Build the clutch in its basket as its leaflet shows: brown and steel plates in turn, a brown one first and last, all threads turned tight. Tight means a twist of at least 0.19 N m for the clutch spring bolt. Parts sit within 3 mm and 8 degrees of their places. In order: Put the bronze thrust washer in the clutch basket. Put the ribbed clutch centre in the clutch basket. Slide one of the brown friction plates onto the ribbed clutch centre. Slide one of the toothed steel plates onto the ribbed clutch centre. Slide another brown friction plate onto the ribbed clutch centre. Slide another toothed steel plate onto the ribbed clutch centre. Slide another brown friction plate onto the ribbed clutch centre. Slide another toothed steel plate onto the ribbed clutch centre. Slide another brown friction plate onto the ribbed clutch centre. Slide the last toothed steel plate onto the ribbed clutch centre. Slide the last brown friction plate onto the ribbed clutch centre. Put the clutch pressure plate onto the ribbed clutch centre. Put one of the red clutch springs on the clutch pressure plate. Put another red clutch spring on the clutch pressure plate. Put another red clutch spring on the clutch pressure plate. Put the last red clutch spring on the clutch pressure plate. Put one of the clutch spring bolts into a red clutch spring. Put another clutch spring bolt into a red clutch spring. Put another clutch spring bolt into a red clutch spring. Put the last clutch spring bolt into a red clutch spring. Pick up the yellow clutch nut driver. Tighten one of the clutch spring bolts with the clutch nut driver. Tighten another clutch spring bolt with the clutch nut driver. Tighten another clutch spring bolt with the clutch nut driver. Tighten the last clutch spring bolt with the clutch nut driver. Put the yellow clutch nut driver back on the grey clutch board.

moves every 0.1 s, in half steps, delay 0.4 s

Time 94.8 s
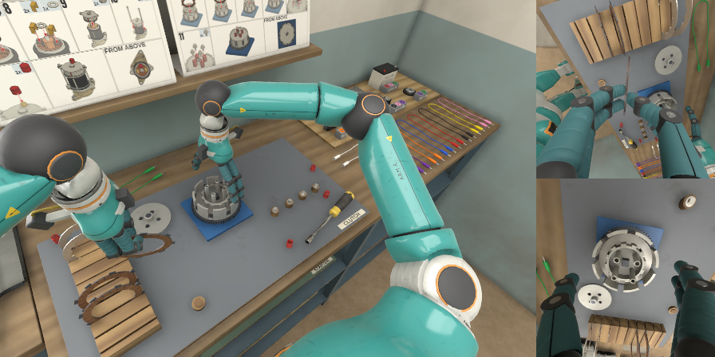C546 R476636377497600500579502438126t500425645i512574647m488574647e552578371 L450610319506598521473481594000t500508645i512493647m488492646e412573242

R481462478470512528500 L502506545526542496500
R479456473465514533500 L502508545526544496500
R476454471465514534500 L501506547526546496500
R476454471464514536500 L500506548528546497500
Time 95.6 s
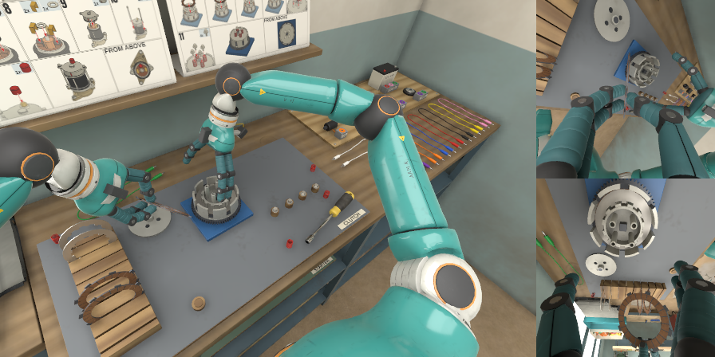C546 R470625370470592474570503429126t500425645i512574647m488574647e561581375 L451613339534584543531447579000t500508645i512493647m488492646e408585245

R475520478492502507500 L498504523513520499500
R481522483497500503500 L500500511507510499500
R487516490
R494508495
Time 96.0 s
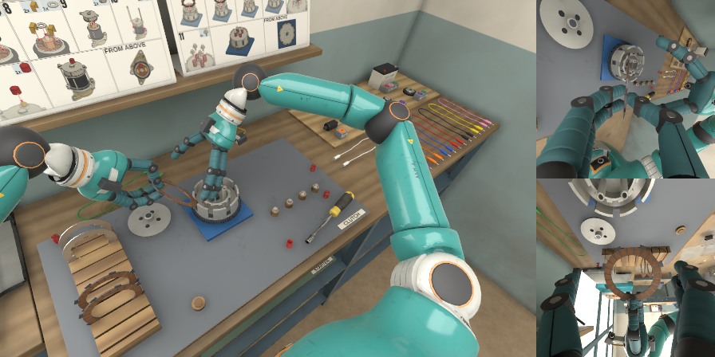C546 R464617363447574458562501422126t500425645i512574647m488574647e568586377 L452614349551574545551433553000t500508645i512493647m488492646e407593253

hold
hold
R497506497502504501500t500505500i500496500m500496500
R494510495504506502500i500495500m500495500
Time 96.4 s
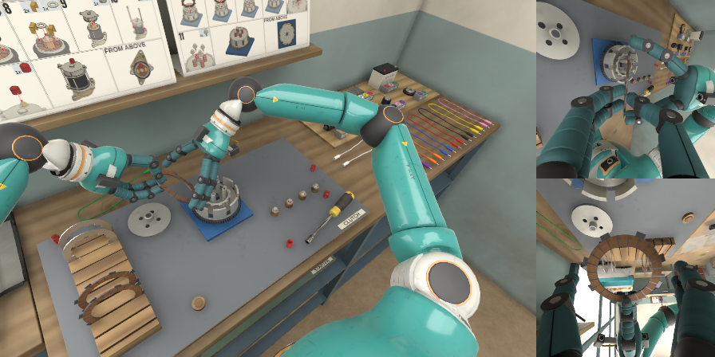C546 R460621359444570456561500421126t500425645i512574647m488574647e567588378 L452614352556571544556429543000t500508645i512493647m488492646e408596256

R495506496502504501500t500505500i500496500
R498502499t500504500i500496500m500497499
Rt500504500i500496500m500497499
Rt500503500i500496500m500496500
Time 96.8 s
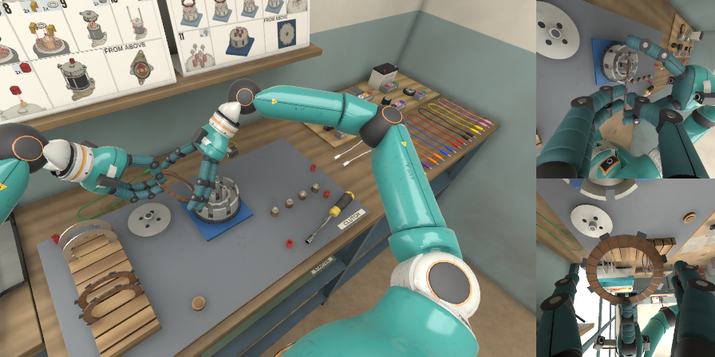C546 R459622359444571457561500420126t500426645i512573647m488573647e567589378 L452614352556571544556429544000t500508645i512493647m488492646e408596256

Rt500503500i500496500m500495500
Rt500503500i500496500m500495500
Rt500503500i500496500m500496500
Rt500503500i500497500m500496500
Rt500498500i500501500m500496500
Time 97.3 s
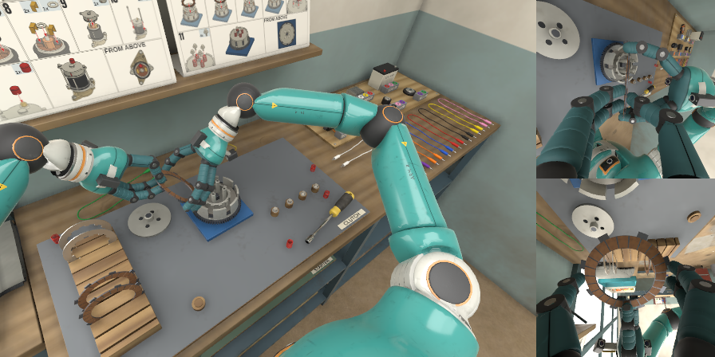C546 R459622358442571459559501419114t500434646i512565647m488565647e567588378 L452614352556571544556429544000t500508645i512493647m488492646e408596256

Rm500495500
Rm500495500
Rt500505500i500498500m500499500
Rt500506501i500497500m500499501
R500500500i500497500m500498501
Rm500495501
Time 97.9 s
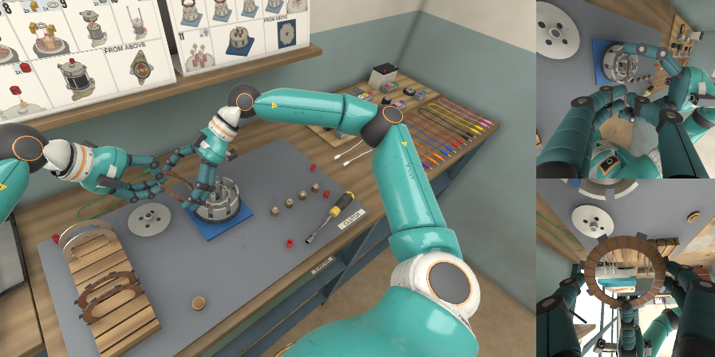C546 R459622358443571459559501419109t500434645i512562647m488559647e567588378 L452614352556571544555429544000t500508645i512493647m488492646e408596256

hold
Lt500493497i500506498m500504499
Lt500498499i500502499m500501499
Lt500501500i500499500m500499500
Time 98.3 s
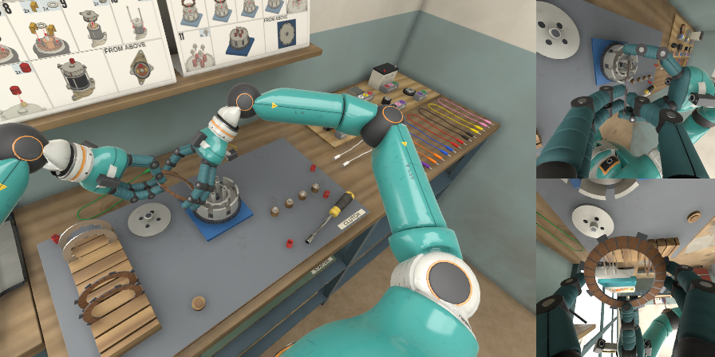C546 R459622358442571459559501419106t500437646i512561647m488559647e567588378 L452614352556571544555429544000t500508645i512493647m488492646e408596256

Lt500502500i500498500m500498500
Lt500503500i500497500m500497500
Lt500504500i500496500m500496500
Lt500505500i500494500m500495500
Lt500504500
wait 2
